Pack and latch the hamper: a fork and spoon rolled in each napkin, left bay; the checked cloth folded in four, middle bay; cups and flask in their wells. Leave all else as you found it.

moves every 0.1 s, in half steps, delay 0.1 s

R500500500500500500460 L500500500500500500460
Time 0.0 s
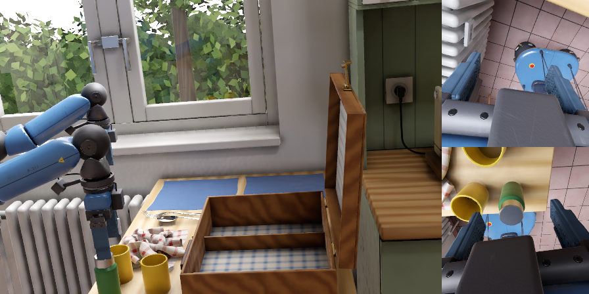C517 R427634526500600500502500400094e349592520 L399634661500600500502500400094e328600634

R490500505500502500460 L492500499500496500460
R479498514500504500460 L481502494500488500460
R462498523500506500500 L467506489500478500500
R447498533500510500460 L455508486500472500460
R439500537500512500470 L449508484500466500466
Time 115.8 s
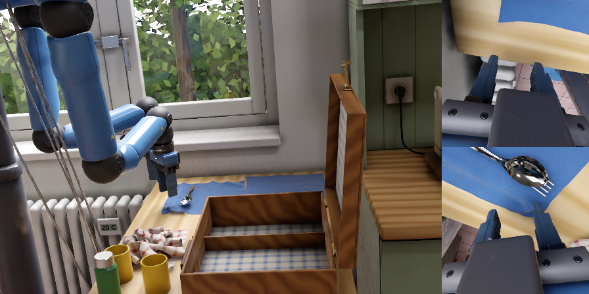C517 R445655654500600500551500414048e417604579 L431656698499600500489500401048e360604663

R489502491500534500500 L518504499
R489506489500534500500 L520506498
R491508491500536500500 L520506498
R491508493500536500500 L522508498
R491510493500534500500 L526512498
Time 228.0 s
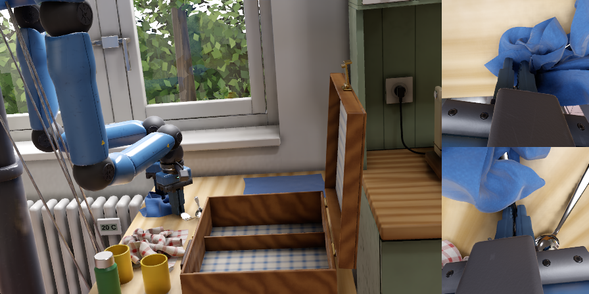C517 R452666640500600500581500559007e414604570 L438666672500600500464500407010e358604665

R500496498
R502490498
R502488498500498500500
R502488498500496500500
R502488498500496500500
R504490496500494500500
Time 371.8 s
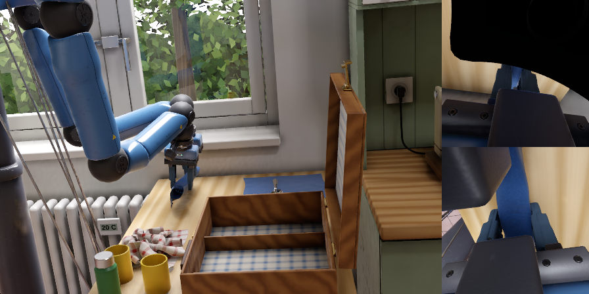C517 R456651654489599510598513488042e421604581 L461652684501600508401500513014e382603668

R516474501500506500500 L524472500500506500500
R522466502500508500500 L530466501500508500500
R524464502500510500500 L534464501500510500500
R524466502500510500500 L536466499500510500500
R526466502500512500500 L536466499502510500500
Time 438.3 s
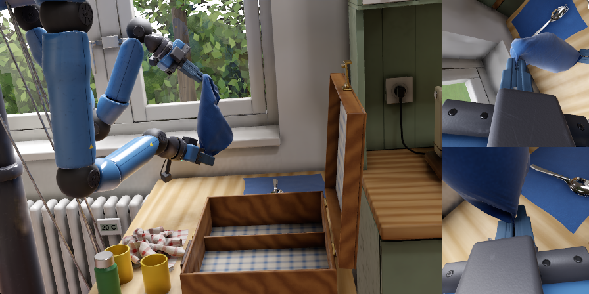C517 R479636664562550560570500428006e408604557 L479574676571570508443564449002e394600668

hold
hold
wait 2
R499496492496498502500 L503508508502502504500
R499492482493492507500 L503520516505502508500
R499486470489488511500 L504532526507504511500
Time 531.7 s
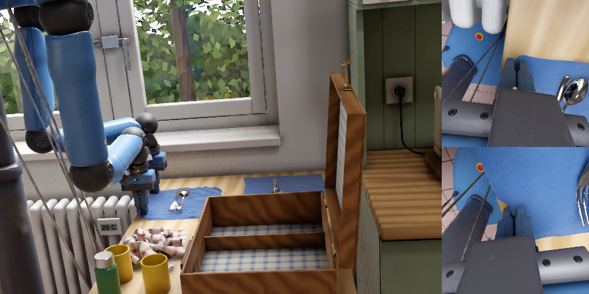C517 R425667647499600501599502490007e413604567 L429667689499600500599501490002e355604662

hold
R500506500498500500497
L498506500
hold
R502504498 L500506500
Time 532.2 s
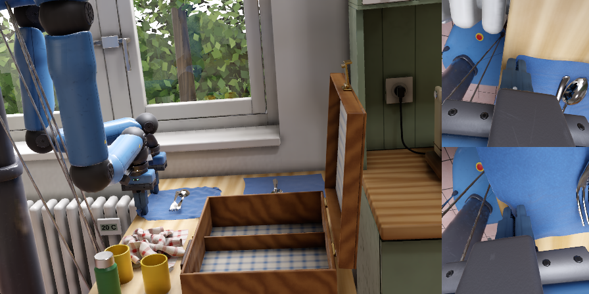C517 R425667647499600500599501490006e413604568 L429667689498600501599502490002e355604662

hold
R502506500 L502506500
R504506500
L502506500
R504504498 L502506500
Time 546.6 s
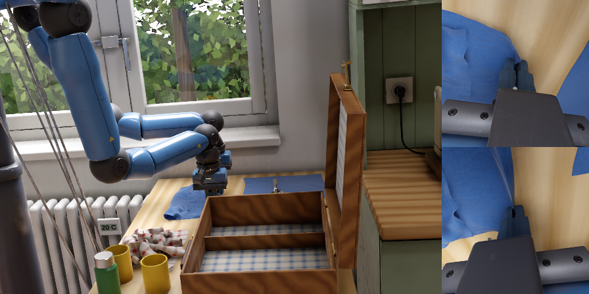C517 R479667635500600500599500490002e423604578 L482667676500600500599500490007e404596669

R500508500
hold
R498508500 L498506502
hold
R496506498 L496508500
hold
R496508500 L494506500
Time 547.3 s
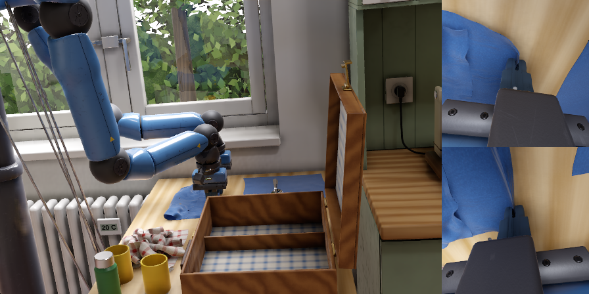C517 R478667635500600500599500490002e422604578 L482667676500600500599500490002e404596669

R494508500
L494506502
R494506499 L494506502
L494506500
R494508499 L494506500
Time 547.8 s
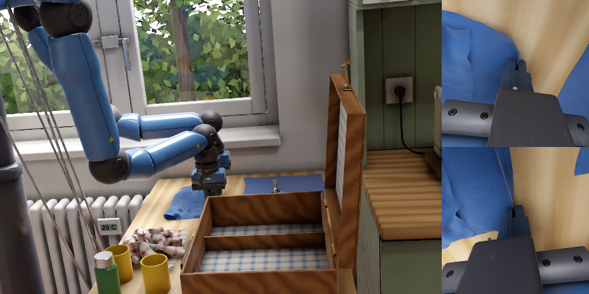C517 R478667635500600500599500490002e422604578 L482667676500600500599500490002e403596669

L494506500
R494506500 L494506500
L494508500
R496508498 L494508500
R494508499 L492506501
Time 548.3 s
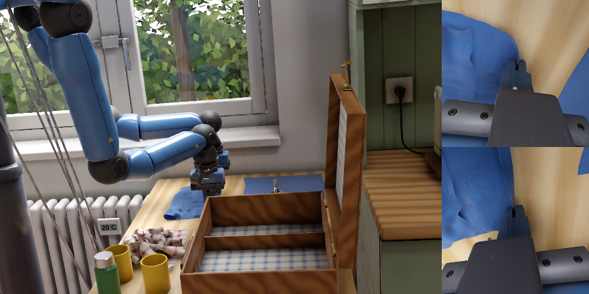C517 R477667635500600500599500490002e422604578 L481667676501600500599499490002e402597669

hold
R494506500 L494508500
L494508500
R494508499 L492506501
hold
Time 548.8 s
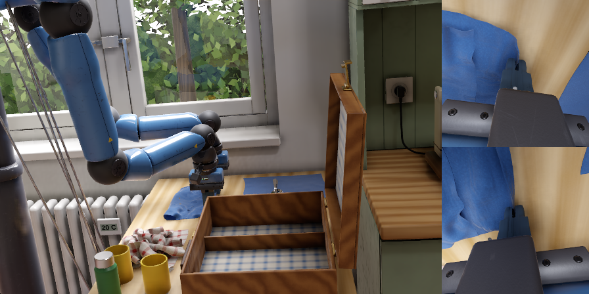C517 R476667635500600500599500490002e421604577 L480667676501600500599499490002e401597669

R494508499 L494508502
R494508500 L494508502
L492506501
R496506500
hold
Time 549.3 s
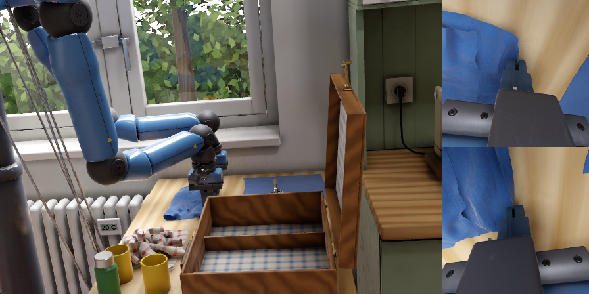C517 R476667635500600500599500490002e421604577 L479667676501600500599499490002e400597669

L498508500
R498508498
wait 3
R498506498 L496506500
R496502498 L496502500500500500500
R494494499500500498500 L494494502
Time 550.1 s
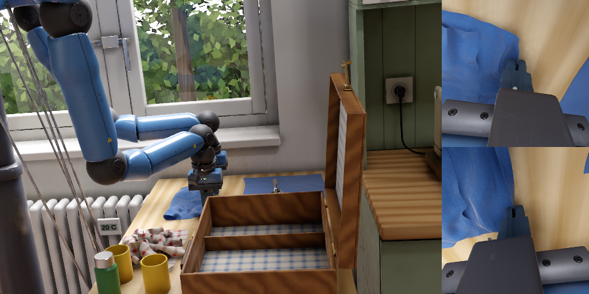C517 R475667635500600500599500490002e421604577 L479667676500600500599500490002e400597669

R492484501500502496500 L490484503498500498500
R488476501500502494500 L488476501498500494500
R486472501498500494500 L488472499500500494500
R488472501498500494500 L488472501500500494500
R488474501499500492500 L488474501500500494500
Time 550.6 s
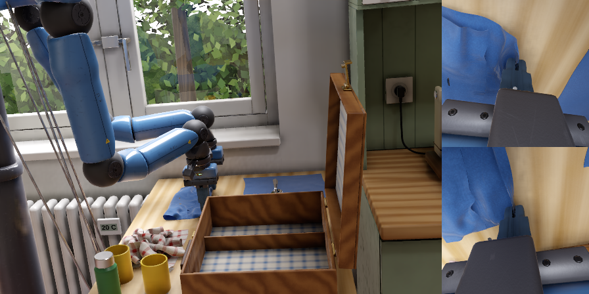C517 R473662635504600499599496489002e418604575 L477662677504600499599496490002e395599669

R486476501499500492500 L486476501500500494500
R482478501500500494500 L482480503500500494500
R480480502500500494500 L480482504500500494500
R478482502500500494500 L478482502500500494500
R476484502500500496500 L476484502500500494500
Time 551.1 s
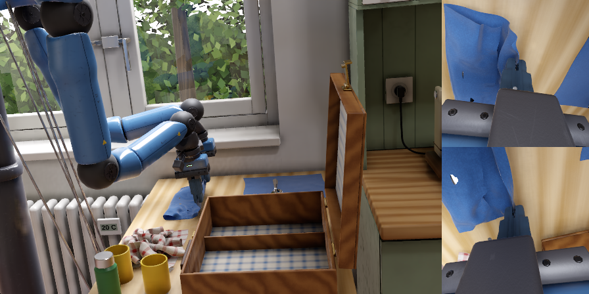C517 R469655635510599499599489489002e416604572 L473656677510600498599490490002e388602668

R476486502500500496500 L476488502500500494500
R474488502500500496500 L474490502500500496500
R472494502500500496500 L472494502500500496500
R472498504500500496500 L472498502500500496500
R472500504500500496500 L472502502500500496500
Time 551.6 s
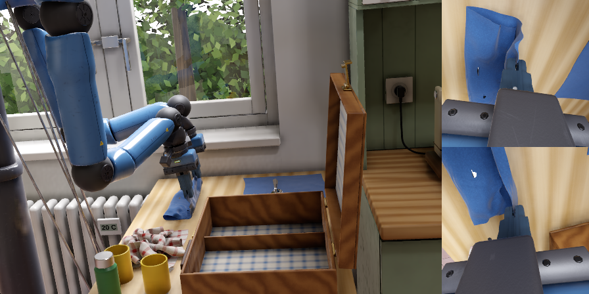C517 R462652636515599498598485489002e413604569 L466652678515599498598485490002e378603668

R472500502500500496500 L472502502500500496500
R472502502500500496500 L472504502500500496500
R472504502500500496500 L472506504500500496500
R472504502500500496500 L472506504500500496500
R472504502 L472508502500500496500
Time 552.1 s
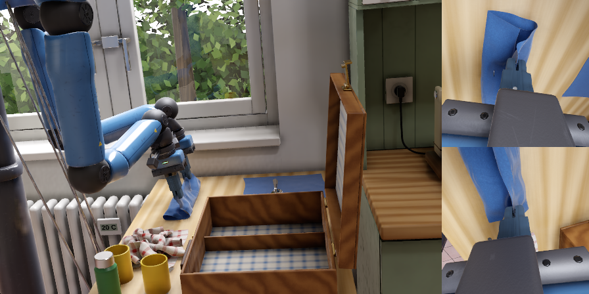C517 R454652637519598498598481489002e412604565 L458653679519598498598481490002e369604666

R474508502500500498500 L472510502500500496500
R476510502500500496500 L472512502500500496500
R476512502500500496500 L476514502
R476514502500498496500 L478518502500500496500
R478516504 L478520502
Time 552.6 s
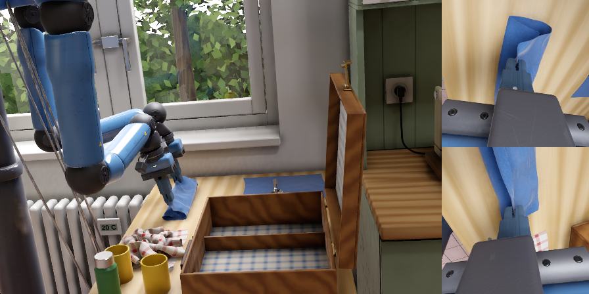C517 R447655638522597497597478489002e412604563 L451656680522598497597478490002e360604664

R480518502500500498500 L478518502
R482518501 L478520502
R482518501 L480520502
R486514501 L486516501
R490510501 L492512501
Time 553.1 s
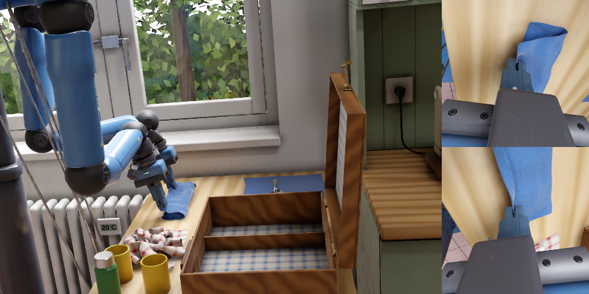C517 R442660638524597497596476490002e412604562 L445662680523597497597477490002e354604663

L496506500
hold
hold
R496500500500500502500 L496500500500500502500
R492500501500500506500 L490500501500500504500
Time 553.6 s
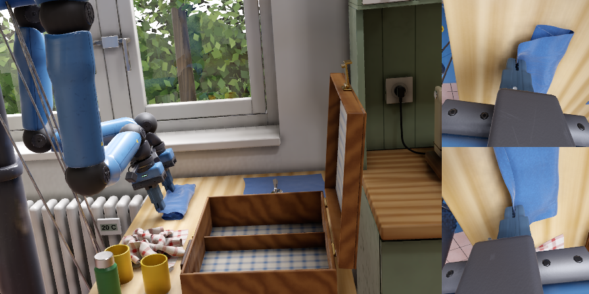C517 R440661639524597497597476490002e412604561 L444663680523597497597477490002e353604662

R488502501501500508500 L486500503502500506500
R486506501501500510500 L484502501503500510500
R486510501501500510500 L486504501501500510500
R488512501501500510500 L490506501501500508500
R494510500 L494506500
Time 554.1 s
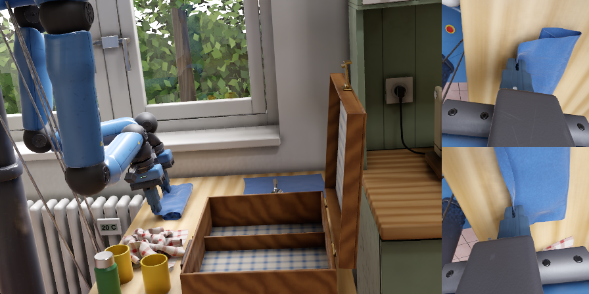C517 R437663639516599498598484490002e412604562 L440664681516599498598484490002e353604663

R496506500 L498504500500500502500
L498502500500500502500
hold
R500500500500500502500
hold
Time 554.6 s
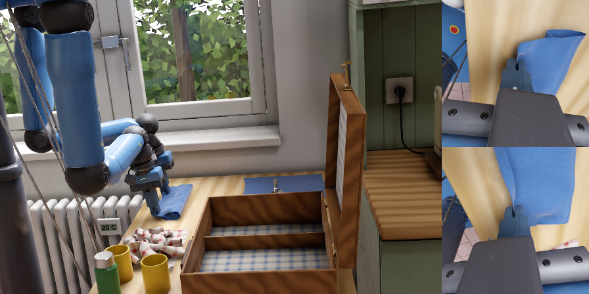C517 R436664639514599498598486490002e412604562 L439665681514599499598486490002e353604663

hold
hold
R500500500500500500510 L500500500500500500510
hold
hold
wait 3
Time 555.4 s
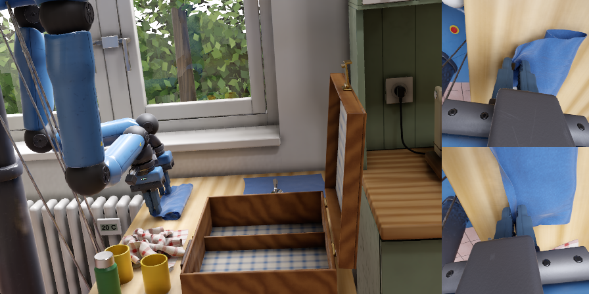C517 R436664639513599498599487490012e412604562 L439665681514599499598486490012e354604663

hold
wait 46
R492502501 L494500500500500502500
R484506501502500504500 L486502501500500506500
R474506502503500510500 L474502504501500510500
R468502503501500514500 L468498505501500514500
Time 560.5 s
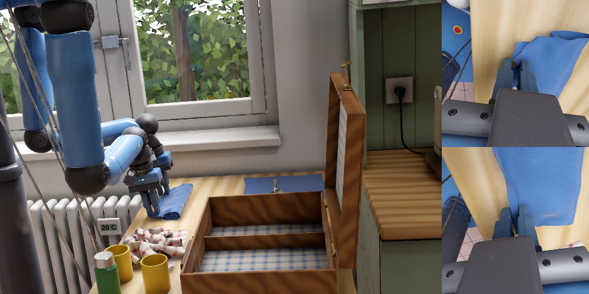C517 R434665639511599499599489490012e412604561 L437665681511599499599489490012e353604663

R474490500501500514500 L474486506501500514500
R484476497501500512500 L485474509501500512500
R491470493501500508500 L493470513501500508500
R497470488500500504500 L499472514500500506500
R503474486500500502500 L507476517
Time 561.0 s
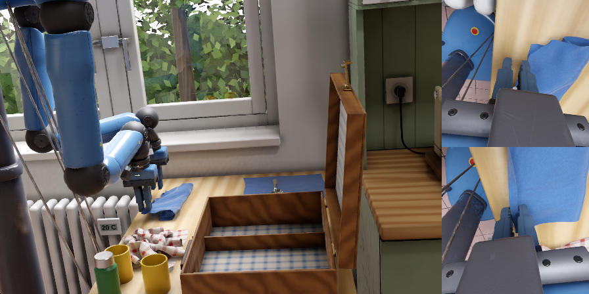C517 R429660638501600500599499490012e412604560 L432660684501600500599499490012e354604663

R509480485 L516480519
R517486485 L522484518
R521490484 L526488518
R523492486 L528492518
R523494486 L529494516
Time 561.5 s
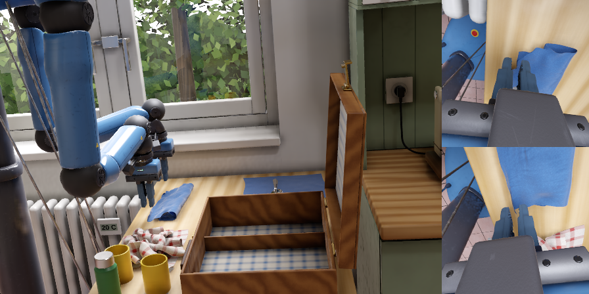C517 R432655634500600500599500490012e410604558 L438655689500600500599500489012e361604664

R525496486 L531496515
R523496486 L529496514
R517498489 L521498510
R511500493 L515498507
R506500498 L506500503
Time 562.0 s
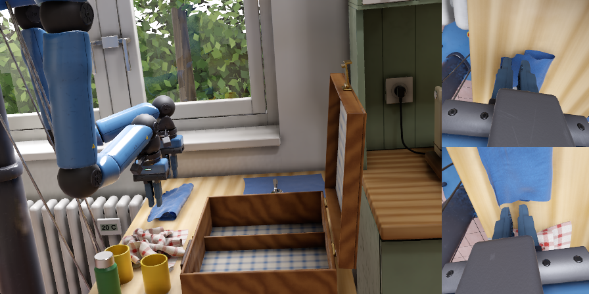C517 R438655631500600500599500490012e409603557 L445655692500600500599500490012e369604667

hold
hold
R508500499500500500540 L512500499500500500540
R518504499500500500540 L524504500500500500540
R528512498500500500540 L536514501500502500540
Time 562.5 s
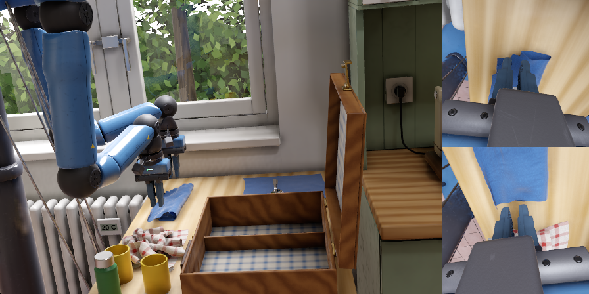C517 R440655631500600500599500490012e409604557 L447655692500600500599500490012e371604668

R532522499500500500540 L540524501500502500540
R522536500500500500540 L528534502500500500540
R510544501500500500536 L512542501500498498537
R502538500 L502536500
R498524500 L498524500
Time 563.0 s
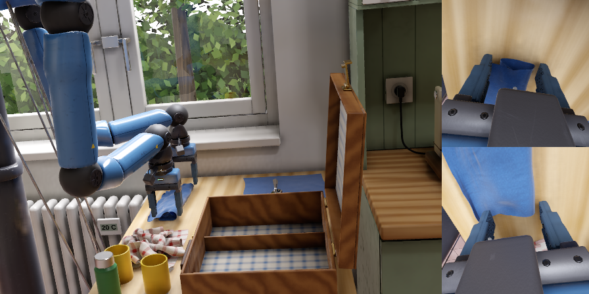C517 R446664631500600500599500490071e409604559 L454664693500600500599500489070e378604669

R498512500
L500502500
hold
L500500500
hold
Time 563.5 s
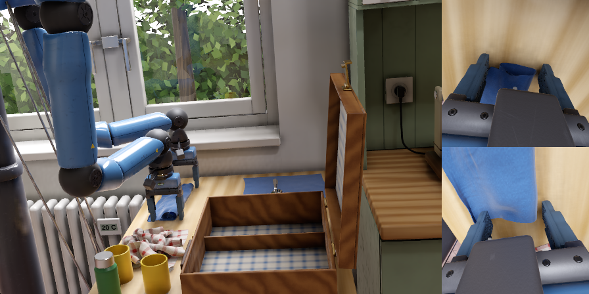C517 R445666631500600500599500490072e409604559 L454666693500600500599500489072e377604669

R500500498
R500502498 L500502500
R500504500 L500504500
R500506500
hold
R500504500 L500502500
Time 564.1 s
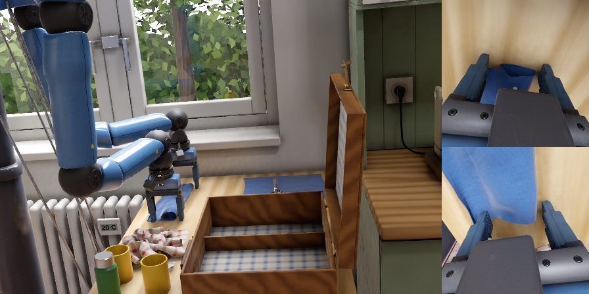C517 R445667630500600500599500490072e409604559 L454666693500600500599500489072e377604669

hold
R500504500 L500502500
hold
L500504500
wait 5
R500504500498502500497 L500502500500500500497
hold
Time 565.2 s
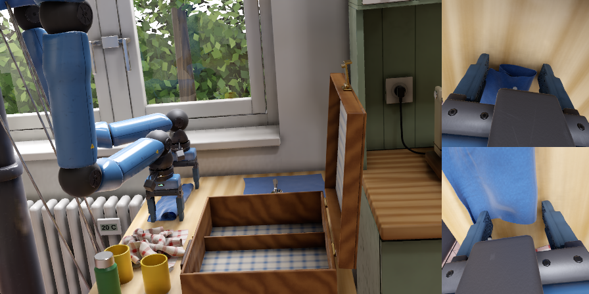C517 R445667630500600500599500490072e409604560 L454667693500600500599500489072e378604670

R500504500500500498500
L500502500500500498496
hold
R502502500500500498497 L500502500500500500497
hold
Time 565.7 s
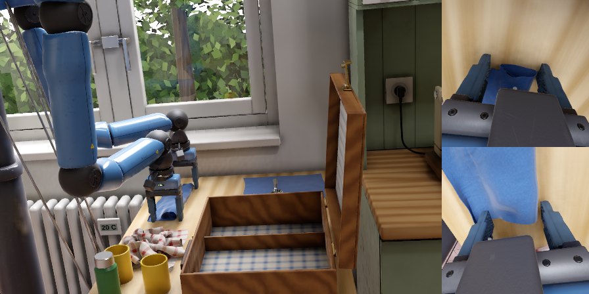C517 R445667631499600500599501489069e409604560 L454667693500600500599500489068e378604669

R502502500498500498497 L502502500502500498497
hold
R500502500500500500497 L500504500500500500497
hold
R502504500500500498497 L500502500500500500497
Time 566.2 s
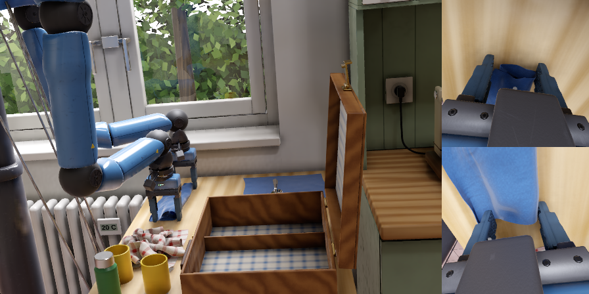C517 R445667631499600500599501489060e409604560 L454667693500600500599500489059e378604669

hold
R502504498500500498497 L502504502500500498497
hold
R502504498498500500497 L502504500500500498497
hold
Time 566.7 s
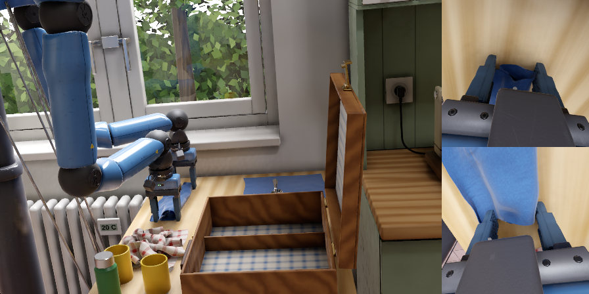C517 R445667631500600501599500490055e409604560 L454667693500600500599500489053e378603669

R502504500500500498497 L500504500500500500497
hold
R500504500500500498497 L502502500500500500497
hold
R502504500498500500497 L502504502502500498497
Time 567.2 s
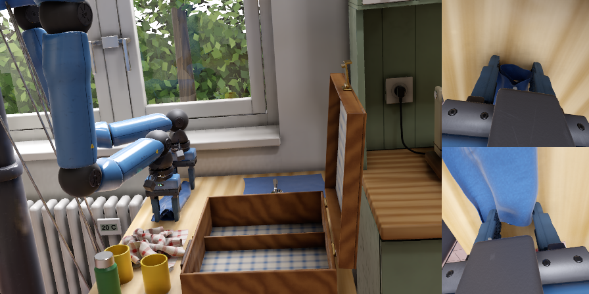C517 R445667631500600500599500490046e409604560 L454667693499600500599501489045e378603670

hold
R502502500500502498497 L500504500500500498497
R502504498
R502504500500500498497 L500504500500500500497
hold
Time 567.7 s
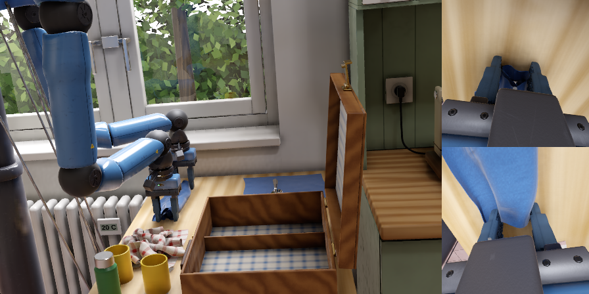C517 R445667631500600500599500489041e409604560 L454667693500600500599500489039e377604669

R502504500498500500497 L502504500500500500497
hold
R502504500500500498497 L502504502500500500497
hold
R502504498500500500497 L500504500500500498497
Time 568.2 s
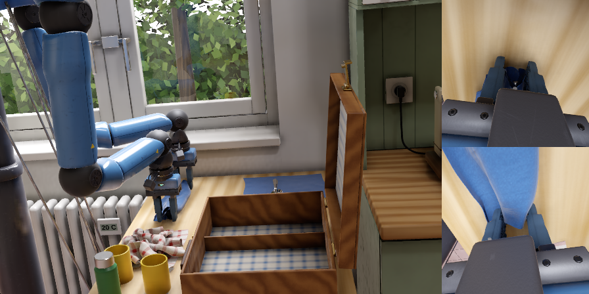C517 R445667631500600500599500489032e409604560 L454667693500600500599500489031e378603670

hold
R500504500498500498497 L502504500502500500497
hold
R502504498500500500497 L502504500500500500497
hold
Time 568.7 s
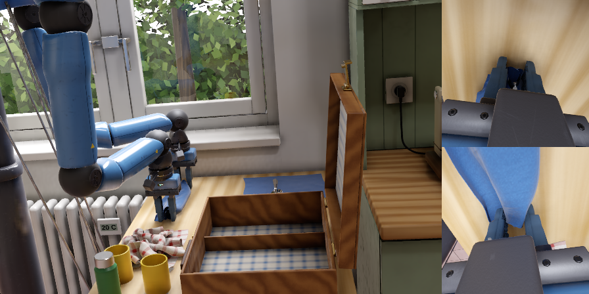C517 R445667631500600500599500489026e409604560 L454667693500600500599500489025e378604669

R502504500500500500497 L500504502500500498497
hold
R502506500498500498497 L500504500500498500497
hold
R502504500500500500497 L502504502500500500497
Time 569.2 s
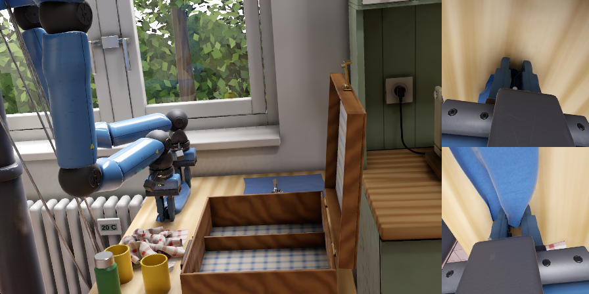C517 R445667631500600500599500489018e409604560 L454667693500600500599500489017e378604669

hold
R502504498500500498497 L502504500500500500497
hold
R500506500498500500497 L500504500502500498497
hold
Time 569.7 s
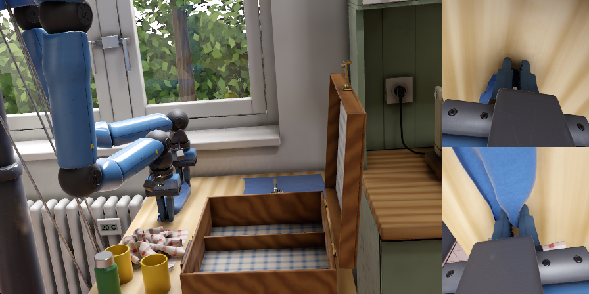C517 R445667631500600501599500490013e409604559 L454667693500600500599500489013e378603670

R500504498500500500497 L502504500500500500497
hold
L500506502
hold
L500504500
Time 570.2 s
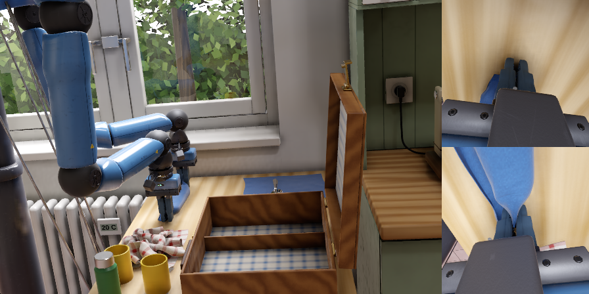C517 R445667631500600501599500490009e409604559 L454667693500600500599500489007e378604669

L500504500500500500496
hold
hold
L500506502502500500508
hold
L500504500
